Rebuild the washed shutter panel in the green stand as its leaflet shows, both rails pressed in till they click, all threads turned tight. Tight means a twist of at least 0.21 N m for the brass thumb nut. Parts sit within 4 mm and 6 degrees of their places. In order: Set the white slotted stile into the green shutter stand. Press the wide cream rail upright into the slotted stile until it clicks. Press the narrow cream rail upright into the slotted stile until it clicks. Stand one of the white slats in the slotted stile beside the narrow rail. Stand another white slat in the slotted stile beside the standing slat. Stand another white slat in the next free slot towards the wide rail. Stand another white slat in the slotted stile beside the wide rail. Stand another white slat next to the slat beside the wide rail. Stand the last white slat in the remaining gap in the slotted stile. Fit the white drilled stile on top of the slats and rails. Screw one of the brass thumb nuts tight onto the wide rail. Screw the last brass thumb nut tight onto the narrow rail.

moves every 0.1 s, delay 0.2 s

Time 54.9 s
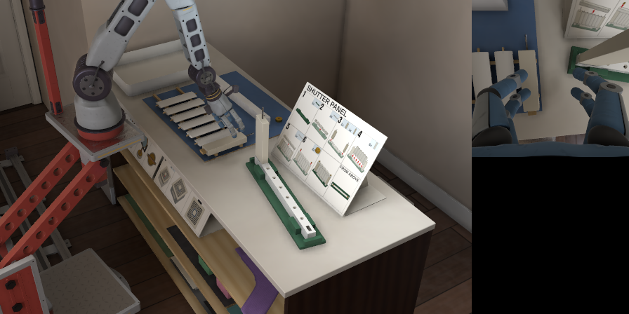C536 R496822734535593510550490414070t518457646i518543647m482544647r482456647e443674723

R494516520496499518500
R496517516498499515500
R497517510499499511500
R498518505499499508500
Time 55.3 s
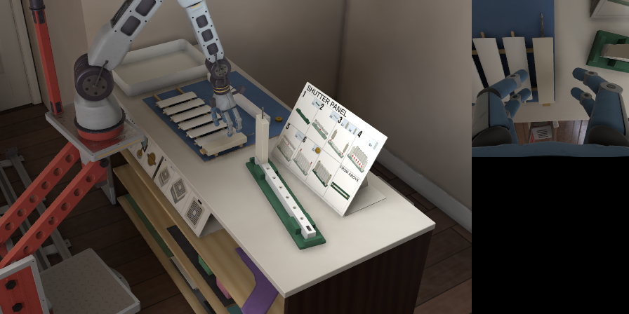C536 R493828743509600501553496415071t518457646i518543647m482544647r482456647e448679733

R499515502
R500512501
R500507500
hold
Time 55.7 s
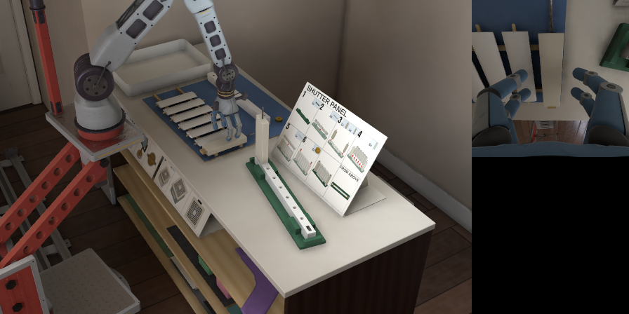C536 R492835746500600500554500416071t518457646i518543647m482544647r482456647e454685736

R500501500
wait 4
R500501500t500504500i500497500m500497500r500503500
R500502500t500505500i500495500m500495500r500505500
R500503499t500505500i500495500m500495500r500505500
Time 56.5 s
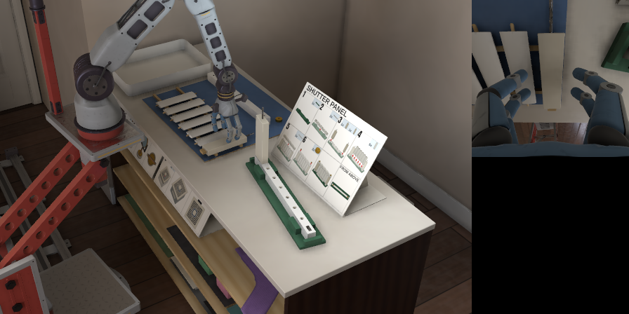C536 R492836746500600500554500416070t518457646i518543647m482544647r482456647e455687736

R501504499500501500500t500505500i500495500m500495500r500505500
R501505499t500504500i500495500m500495500r500505500
R500506500t500504500i500493499m500493499r500507499
R500507499t500516497i500476495m500476495r500524495
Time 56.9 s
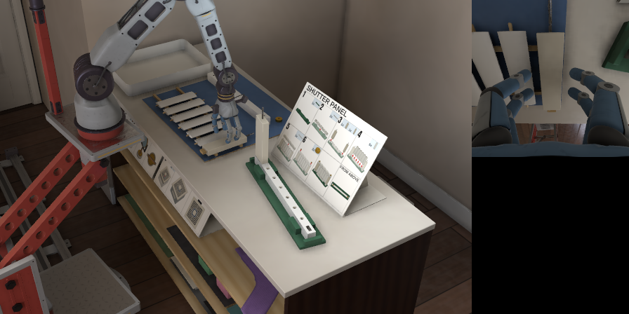C536 R492838745500600500553500415058t518463646i518538647m482538647r482462647e456687736

R500509499t500501500i500498500m500498500r500502500
R500514499t500496501i500506501m500505501r500495501
R500517500m500511502r500489502
R500516500
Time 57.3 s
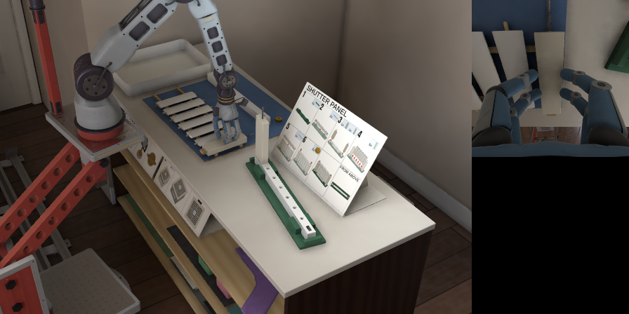C536 R492841745500600500553500415039t518471646i518526645m482526645r482474645e458689737

R500509500
R500504500
hold
hold
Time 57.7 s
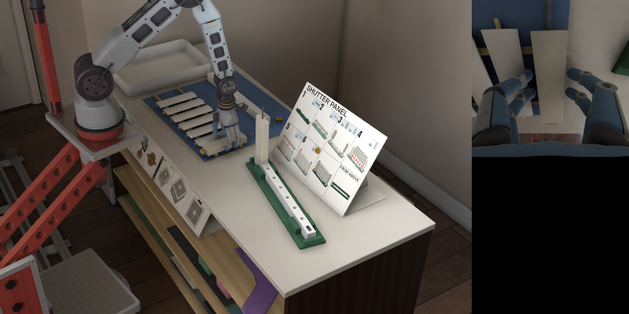C536 R492846745500600500553500415052t518466647i518534646m482534647r482466646e462694738

hold
Rt500504500i500497500m500497500r500503500
Rt500505500i500493500m500495500r500505500
Rt500505500i500495500
Rt500505500i500495500m500495500r500505500
Rt500505500i500495500m500495500r500505500
